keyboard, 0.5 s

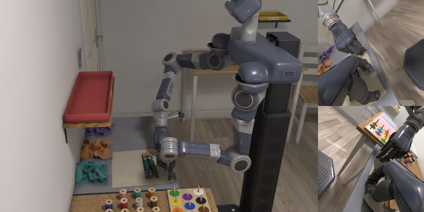R 33 929 1345, 0 100 0, 9 0 -100, 0, tips 16 47 120, 23 55 124, 6 56 123, -10 41 57, -22 41 52. L 48 920 1190, 0 100 0, 9 0 -100, 50, tips 15 -14 124, 24 -79 126, 6 -79 125, -10 -40 66, -21 -39 60. Base. Camera 942, 0 44 90, 100 0 0

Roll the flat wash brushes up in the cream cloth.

R> s1 thumb 1 2 -1 index 0 -1 0 middle -1 -2 0 ring 1 3 -2 L> f4 w2 z6 thumb 0 2 0 index 0 -3 0 middle 0 -2 0
